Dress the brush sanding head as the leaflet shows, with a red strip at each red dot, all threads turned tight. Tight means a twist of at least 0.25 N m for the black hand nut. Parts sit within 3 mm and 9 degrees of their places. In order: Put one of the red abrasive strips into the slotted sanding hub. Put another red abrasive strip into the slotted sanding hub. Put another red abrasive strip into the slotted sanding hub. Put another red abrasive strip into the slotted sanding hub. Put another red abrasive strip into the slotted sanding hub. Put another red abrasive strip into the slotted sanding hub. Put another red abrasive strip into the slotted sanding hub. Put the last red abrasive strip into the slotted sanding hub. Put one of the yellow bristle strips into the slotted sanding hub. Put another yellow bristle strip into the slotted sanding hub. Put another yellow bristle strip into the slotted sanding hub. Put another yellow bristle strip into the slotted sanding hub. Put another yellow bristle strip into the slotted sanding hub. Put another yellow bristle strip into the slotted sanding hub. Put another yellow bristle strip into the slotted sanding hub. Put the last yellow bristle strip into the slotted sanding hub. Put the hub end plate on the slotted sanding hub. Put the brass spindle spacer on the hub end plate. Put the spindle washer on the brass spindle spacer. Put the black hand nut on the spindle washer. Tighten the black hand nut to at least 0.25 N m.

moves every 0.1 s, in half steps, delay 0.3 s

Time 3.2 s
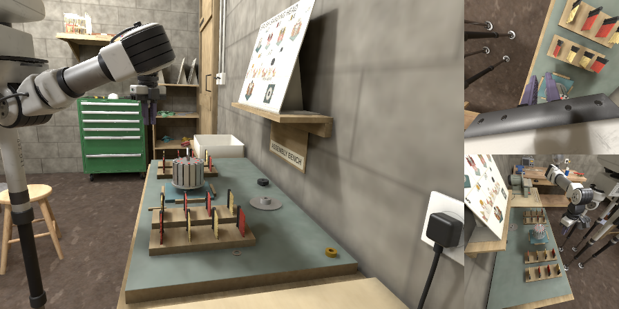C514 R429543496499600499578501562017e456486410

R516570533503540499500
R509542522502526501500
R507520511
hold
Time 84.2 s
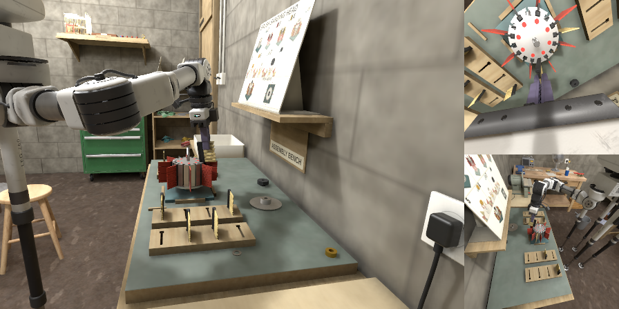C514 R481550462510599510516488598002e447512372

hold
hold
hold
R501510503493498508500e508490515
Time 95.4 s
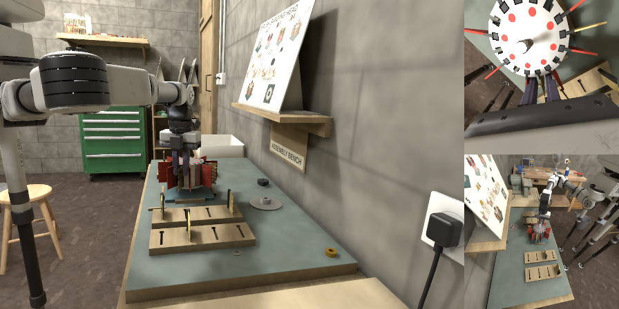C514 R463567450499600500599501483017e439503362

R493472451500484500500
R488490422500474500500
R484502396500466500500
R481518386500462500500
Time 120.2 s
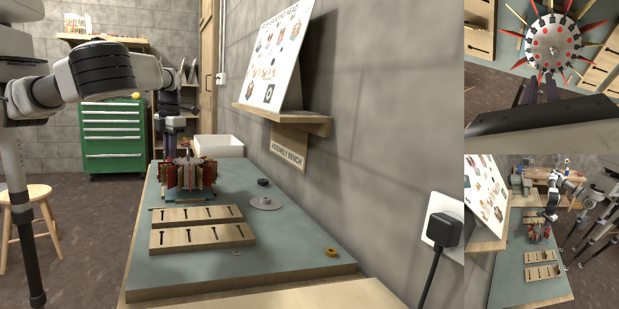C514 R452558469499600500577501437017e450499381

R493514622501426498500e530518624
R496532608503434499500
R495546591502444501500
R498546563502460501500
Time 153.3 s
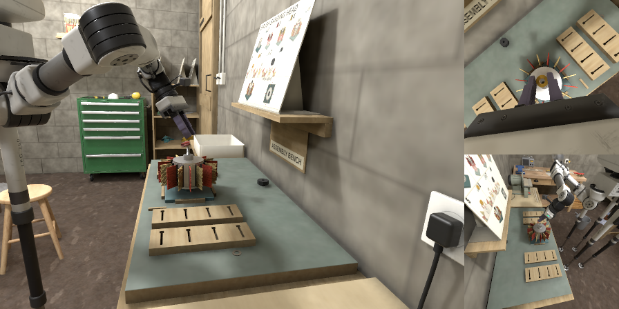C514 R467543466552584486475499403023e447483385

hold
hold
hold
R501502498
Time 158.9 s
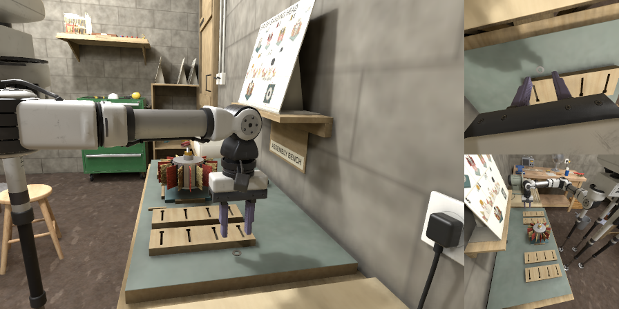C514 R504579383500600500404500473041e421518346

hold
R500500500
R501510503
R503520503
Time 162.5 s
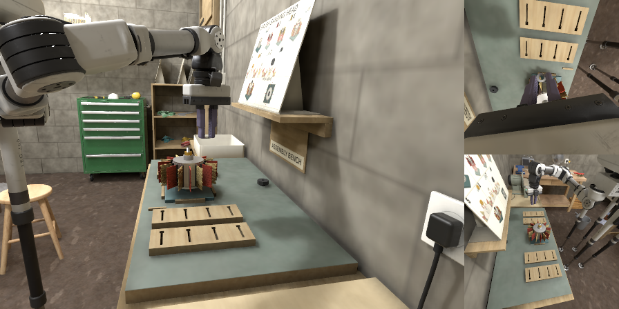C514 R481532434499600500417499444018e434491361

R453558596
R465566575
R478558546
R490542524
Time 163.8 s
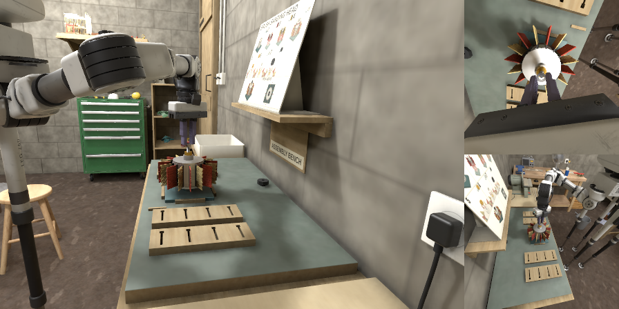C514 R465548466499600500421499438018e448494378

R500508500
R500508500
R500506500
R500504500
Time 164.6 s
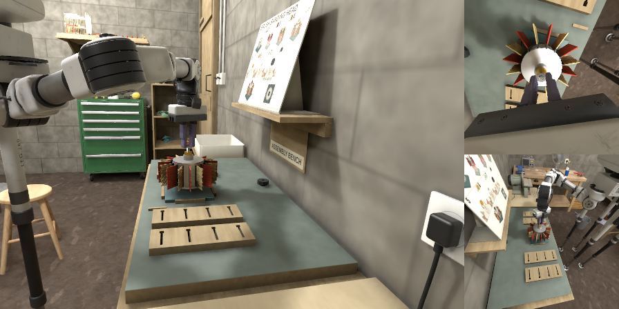C514 R465550467499600501422499438018e448496377

R500518500
R500520500
R500514500
R500508500
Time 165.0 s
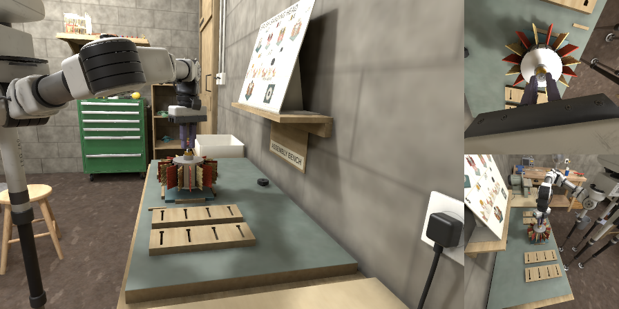C514 R465552467499600501422499438018e448497377

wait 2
R500504500499500502516
hold
R500504500500500500500
hold
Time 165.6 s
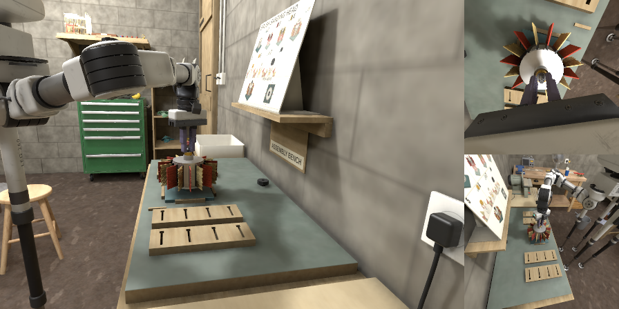C514 R465554467499600501422499438018e448497377

hold
hold
R500492500
R500480500
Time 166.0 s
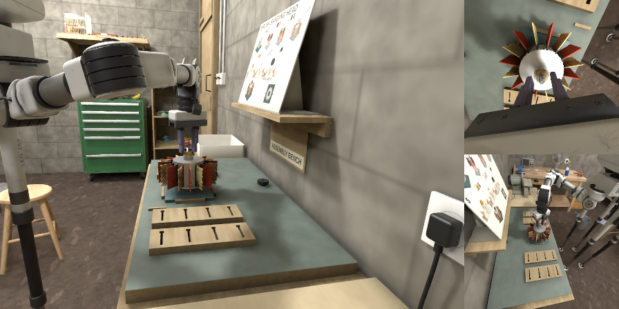C514 R465554467499600501422499438034e448498377

R504460499497494497500
R513436498494484494500
R527432503486464485529e503462528
R540446507477438473500
R549478516474420464500
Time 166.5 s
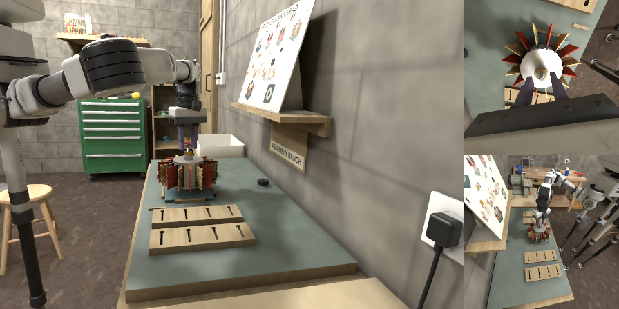C514 R466549467500600499423499436034e448493378

R555506525479414457500
R558534534485416455500
R564554542494420456500
R570570549499428460500
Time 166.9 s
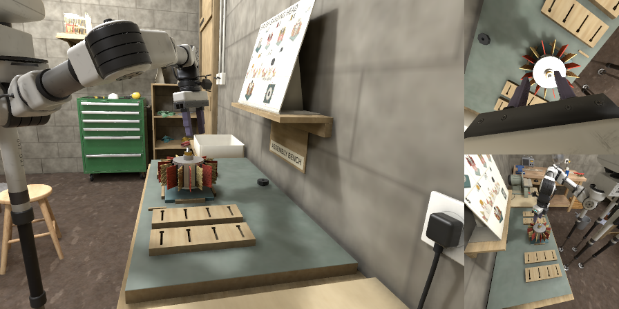C514 R474540469521597490458500409062e449488385

R576580551503438465500
R585584549504454476500
R593586544504472487500
R601580540504488493500
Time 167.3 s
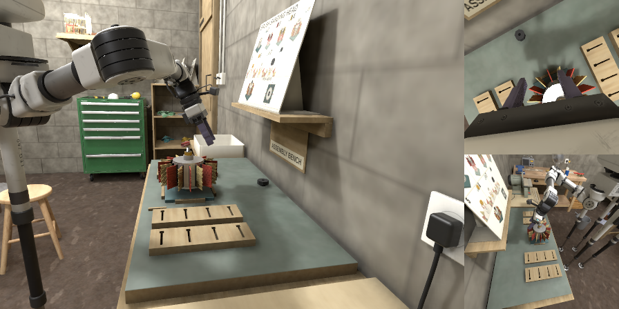C514 R488551477551586504510499400063e451495384

R605576533503496497500
R604566528
R596556522
R575542516
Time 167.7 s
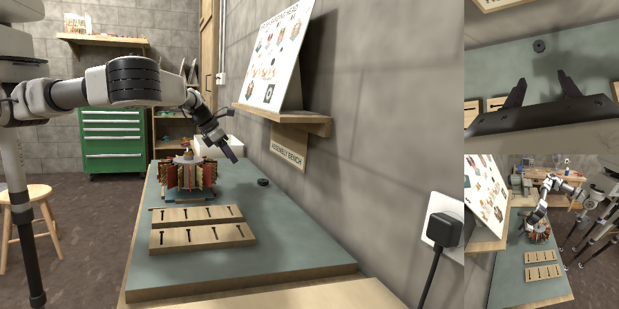C514 R507567485556581515527499404063e456507390

R547532509
R526520504
hold
hold
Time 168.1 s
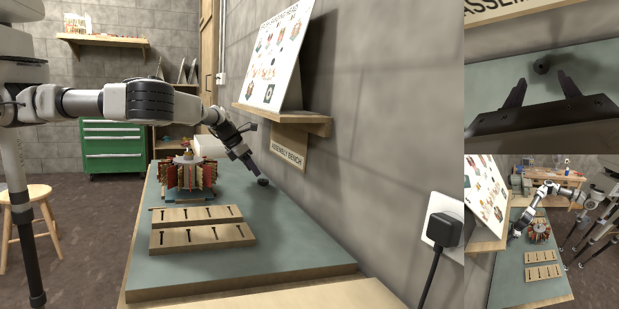C514 R524577489556581516528499404063e459514397

hold
hold
R503510503
R509520505
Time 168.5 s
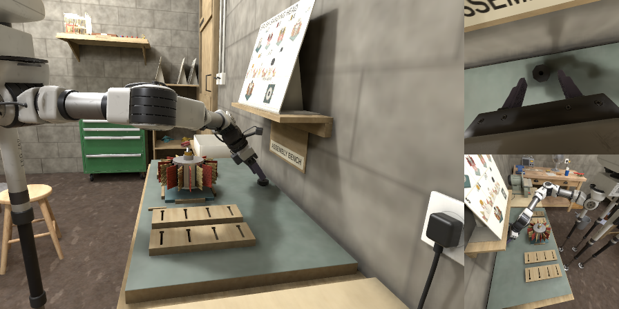C514 R526579489556581516527500404063e459515398

R515530507
R519532506
R517526506
R513518504500500500460
R506508502500500500460
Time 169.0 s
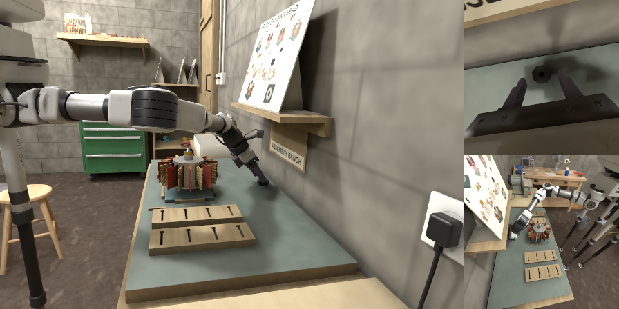C514 R528584490556581516527500404063e460518400

R502504501500500500460
R498500499500500500460
R498500499500500500460
R500500500500500500490
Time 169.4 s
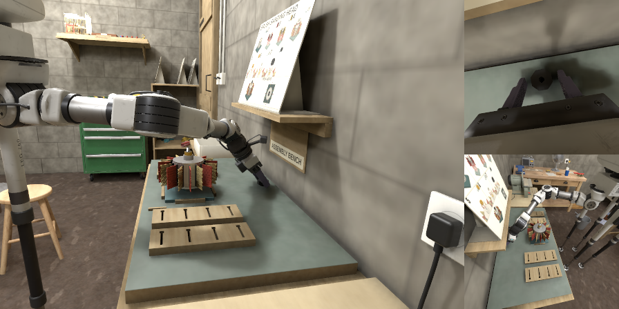C514 R531587491556581516527500404049e460520401

R500498500500500500490
R495490503500500500490
R485480506
R460470514500504500500
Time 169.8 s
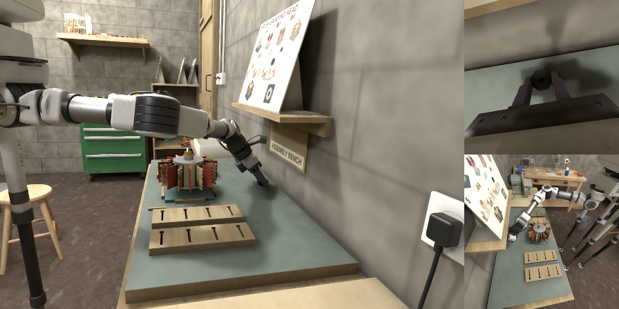C514 R531587491556581516527500404038e460519401

R432460521500508500500
R409446527500512500500e500458506
R398434527500514500500
R394424521500518500500
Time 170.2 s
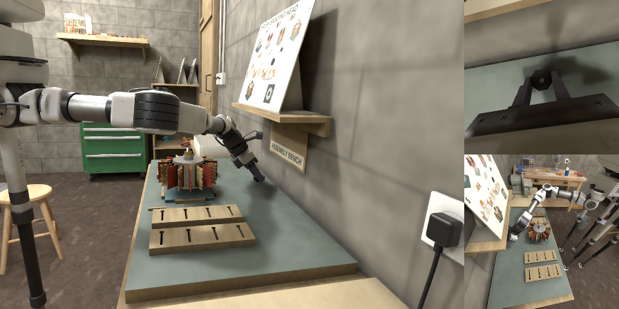C514 R523581494557581515525500403038e460516401

R399414513499520502500
R406406498499522502500
R412400485499524502500
R420398469497526501500
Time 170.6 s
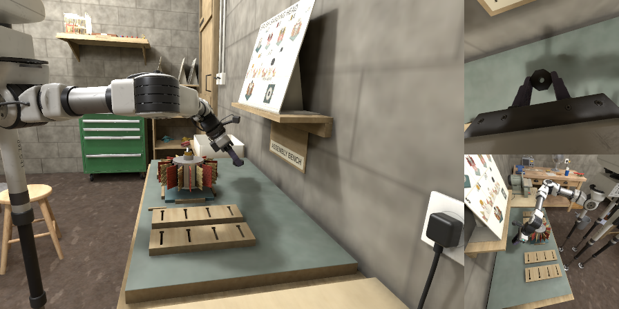C514 R503567498558581508514500401038e460507403

R429398455497526501500
R434404434499526502500
R437416418499528502500
R436446401499526502500
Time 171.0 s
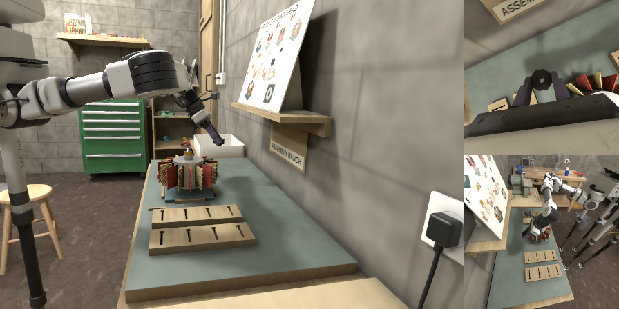C514 R486546493559581498497500400038e457495403

R434478396499524502500
R443522411500518500500
R456550437
R473556466497504501500
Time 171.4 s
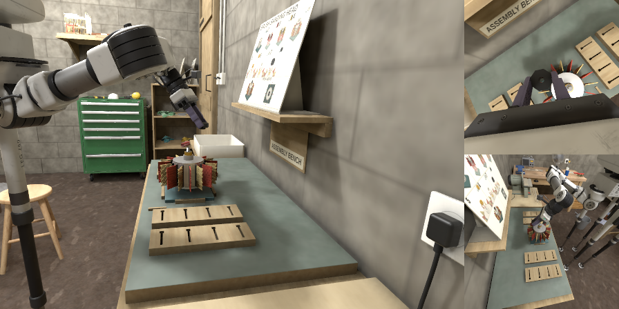C514 R473535475557581489480500402038e451487391

R488542485
R497524497499502502500
R500512500
hold
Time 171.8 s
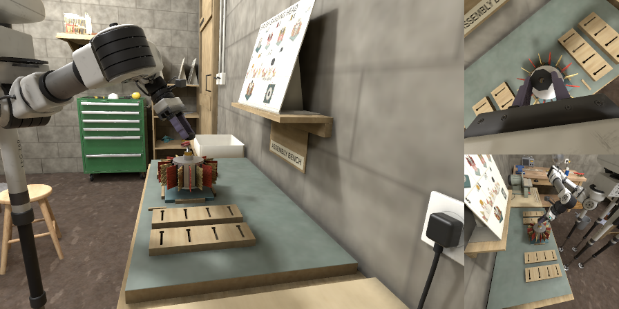C514 R466544466556581485476499403038e450490386

R500502500
hold
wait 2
R503504499
R503506499
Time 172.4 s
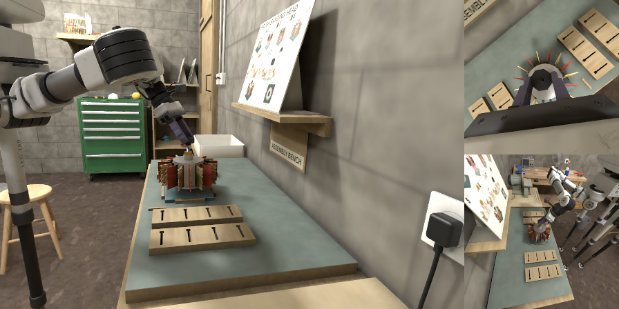C514 R466546466556582485475499403038e450491386

R503508499
R500508500
R500510500
R500510500
R500508500
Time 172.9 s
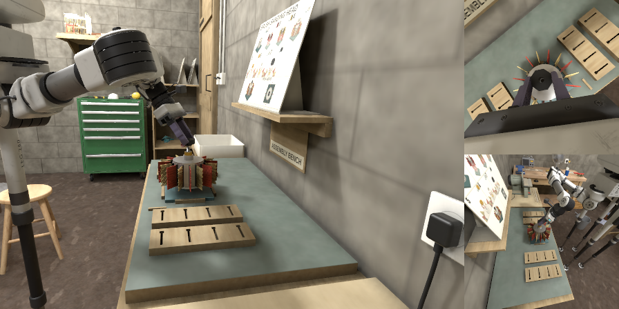C514 R467547466556581485475499403038e451492386

hold
R500502500
hold
hold
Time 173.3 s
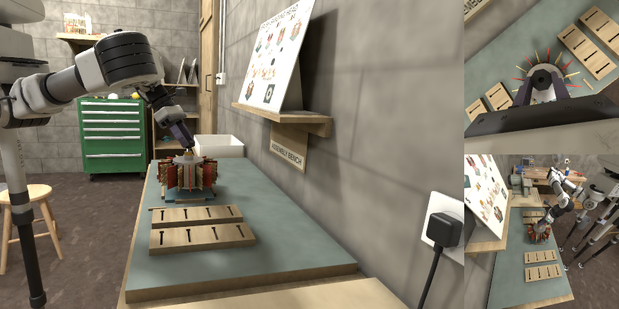C514 R467549466556582485475499403038e451492386

hold
R500504500
R500508500
R499508502
R500506500501500498512
R500504500
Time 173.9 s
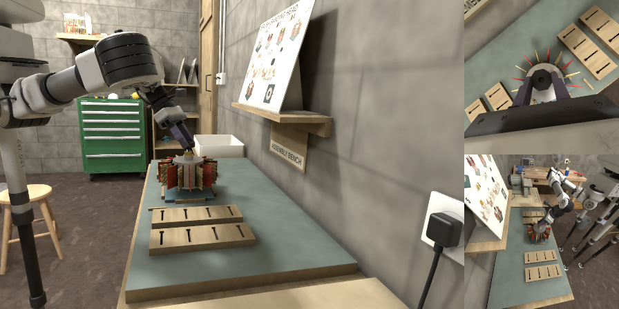C514 R467550466556581485475499403038e451493386

hold
hold
R500500500502498501500
R497498501501486503500
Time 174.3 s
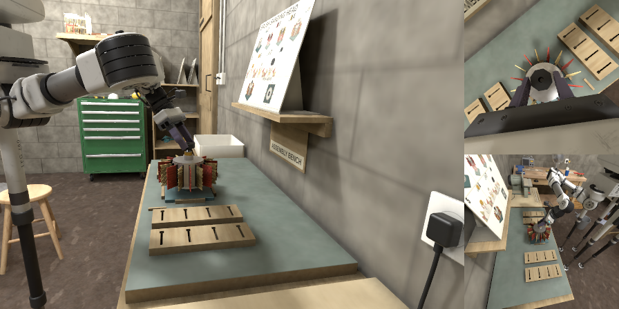C514 R467550466557581485475500403050e451493386

R497496501500470506500
R497496503499444510500
R499498502500420513500
R499500502497402514500
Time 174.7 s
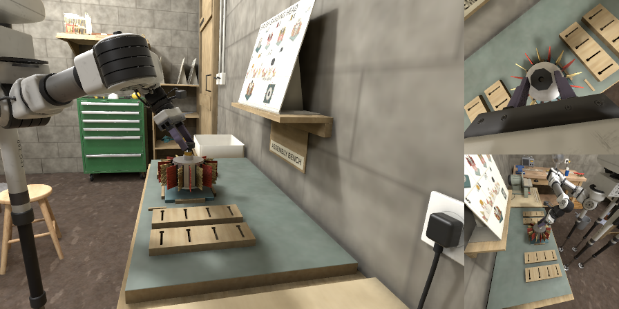C514 R466550466556582491485500401050e450494382

R499500502495394515500
R497502501491392514500
R499502502489392513500e474556458
R498502499488392511500
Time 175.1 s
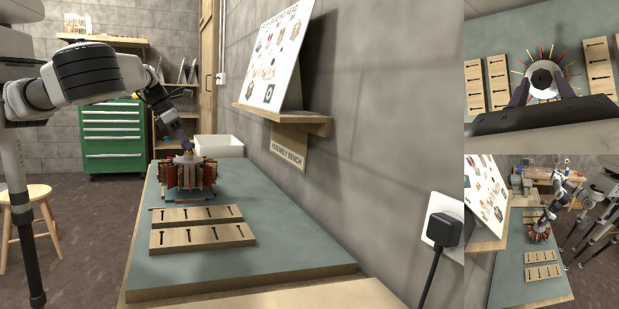C514 R466550467543588521545499411050e439502363

R498502499485390508500
R499504497484390505500e525530525
R499502497483390501500
R501504498484392499500
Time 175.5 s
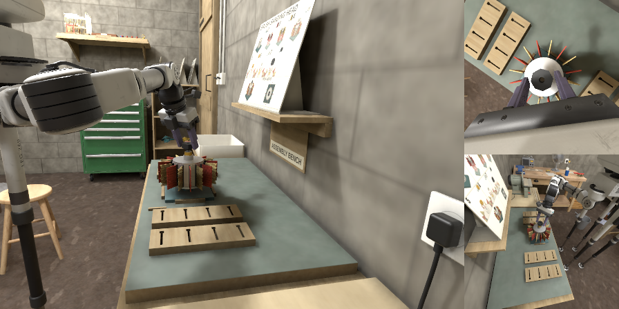C514 R466550467512593536594501466050e437511359

R500502500483392494500
R500502500484390492500
R500502500485390489500
R500502500488392485500
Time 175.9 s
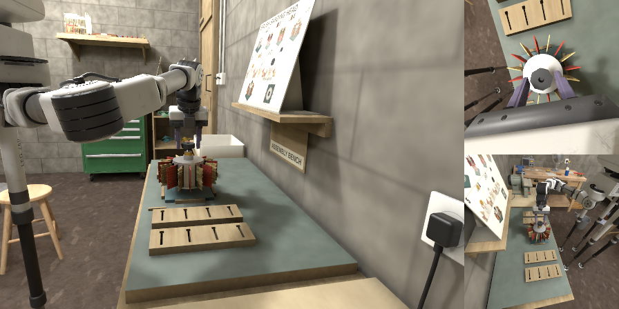C514 R466551466488596525592501540050e444514367

R500502500491392484500e519466538
R500502500495392484500e509460522
R500500500497392482500e502452513
R500500500501396484500
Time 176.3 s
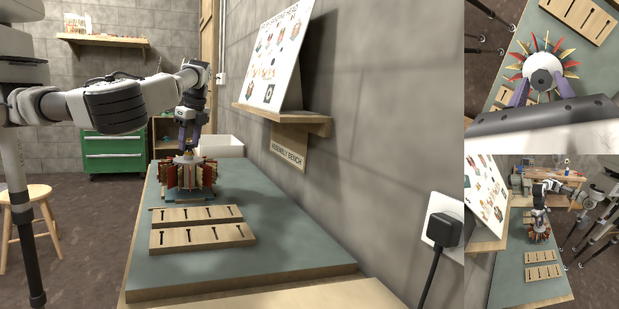C514 R466551466485599506539500592050e450511377

R500500500503404484500
R500502500504428489500
R500500500503452492460
R500500500501476496460
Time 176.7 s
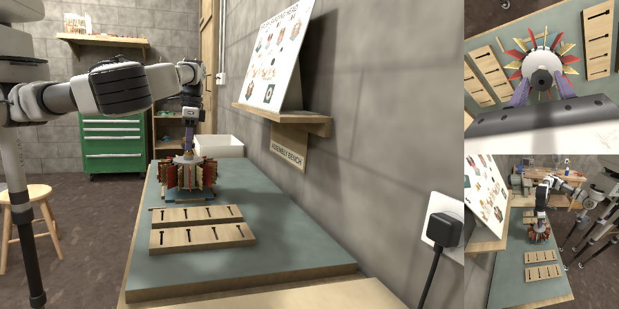C514 R465551466495600499469499595050e451506379

R500500500501492498460
hold
R500500500500500500460
R500500500500500500490
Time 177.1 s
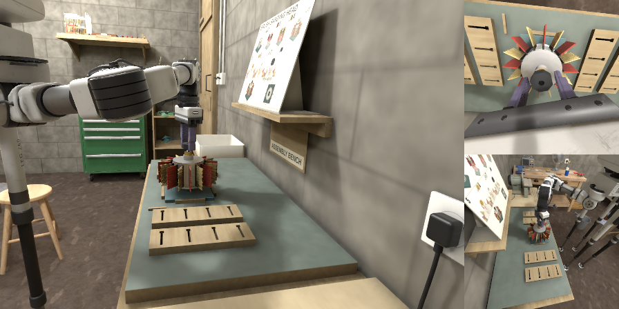C514 R465551466499600500448499586043e450507378

R500500500500504500490
R500500500500518500490
R500500500500536500500
R500500500500568500500
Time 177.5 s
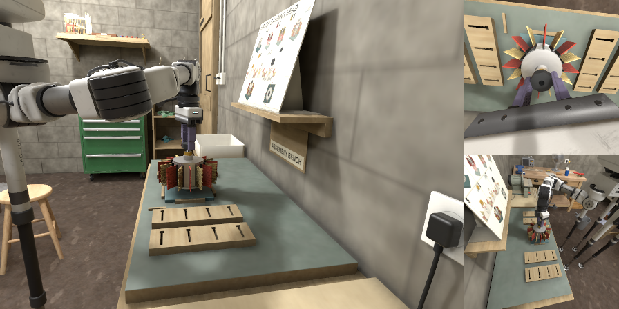C514 R466551466499600500449499586038e450507378

R500500500500598500500
R500500500500618500500
R500500500500624500500
R500502500500628500500e491462497
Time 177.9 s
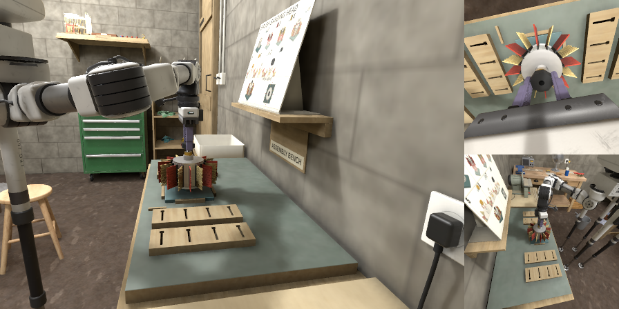C514 R466551466499600500490500599038e450504378

R500502500500628500500
R500502500500628500500
R500502500500628500500
R500502500500628500500
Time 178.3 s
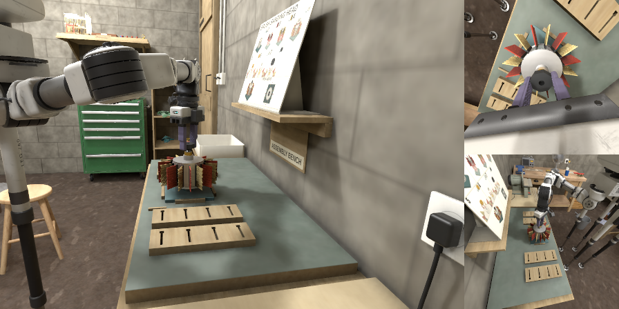C514 R466551466499600500570500571038e448497377

R500502500500628500500
R500502500500628500500e491474501
R500502500500628500500e496490499
R500502500500628500500
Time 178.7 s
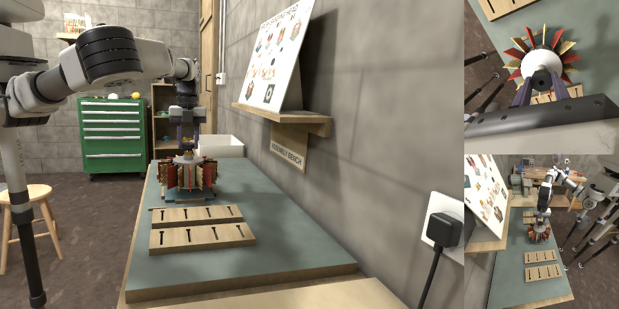C514 R466551466499600500600501491038e446490378

R500502500500626500500e501502498
R500502500500628500500e501502498
R500502500500628500500e503508499
R500502500500628500500e499498497
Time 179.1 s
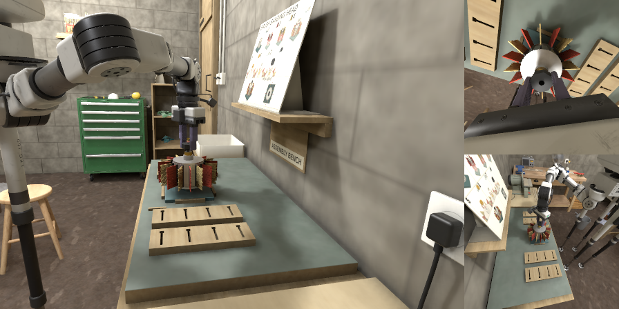C514 R466551466499600500556500417038e445487378

R500502500500628500500e500500500
R500502500500628500500e501504498
R500502500500626500500
R500502500500624500500e498496499
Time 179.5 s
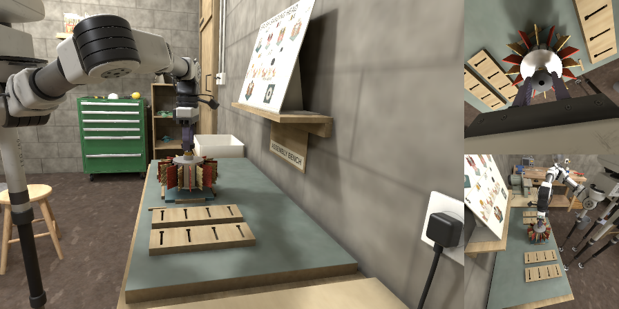C514 R466551466499600500471500404038e445487378

R500502500500616500500e501504498
R500502500500590500500
R500502500500558500500
R500502500500528500500
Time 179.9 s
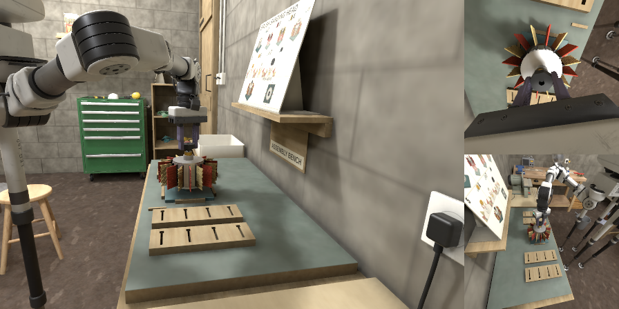C514 R466551466499600500409499459038e445487378

R500502500500510500500
hold
R500500500500500500500
hold
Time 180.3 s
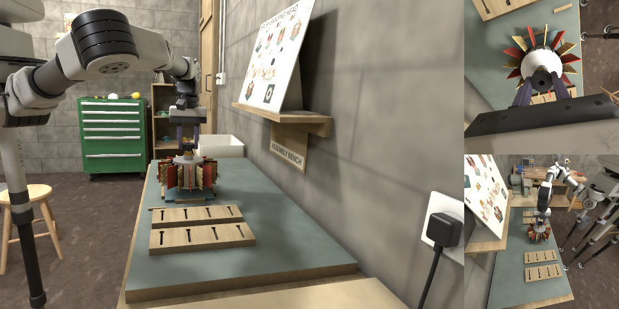C514 R466551466499600500401499485038e445486378

R500502500500500500512
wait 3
R500500500
hold
R500498500500490500500
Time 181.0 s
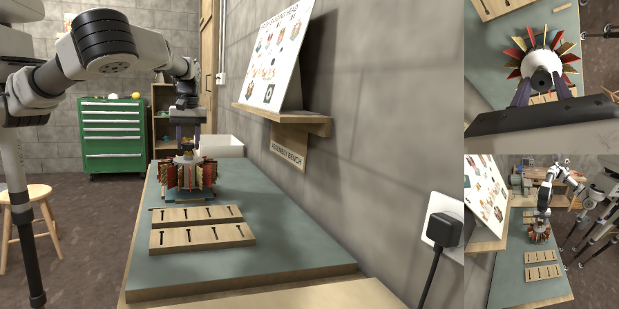C514 R466552466499600500401499485050e445486378

R500500500500476500500
R500500500500448500500e508522496
R500500500500416500500
R500500500500392500500
